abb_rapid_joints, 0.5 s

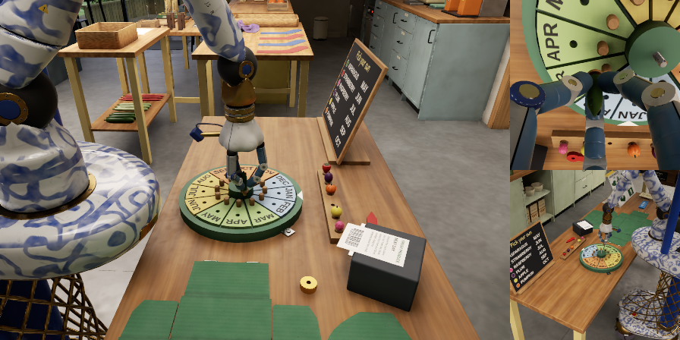R joints -37 27 5 127 -6 25 -30, 336 242 102, 2 1 -100, 22 98 2, 7, tips 0 -11 146, 10 6 146, -11 6 146. Torso joints 584. Base. Camera 565 -410 527, -26 83 -50, 96 29 0
MoveAbsJ [-36.8,26.9,5.2,126.9,-6.3,24.8,-30.1], vmax, fine, tool0;
g_MoveTo 7.2;
Set_thumb [0.0,-11.1,146.2];
Set_index [9.5,5.7,146.4];
Set_middle [-11.1,6.1,145.9];
Set_torso [583.5];
Set_base [0.0,0.0,0.0];

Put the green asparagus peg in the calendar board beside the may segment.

MoveAbsJ [-40.7,25.4,4.0,138.0,-7.5,15.7,-25.8], vmax, fine, tool0;
g_MoveTo 0.0;
Set_thumb [0.0,-1.4,141.0];
Set_index [-3.8,-2.1,138.4];
Set_middle [1.7,-0.9,138.7];
Set_base [0.1,-0.1,0.0];
